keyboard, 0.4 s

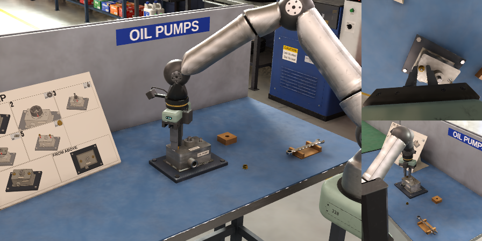R -6 648 1333, 0 100 0, 39 0 92, 22. Base. Camera 734, 0 39 92, 100 -1 0

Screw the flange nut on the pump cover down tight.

> q8 x22
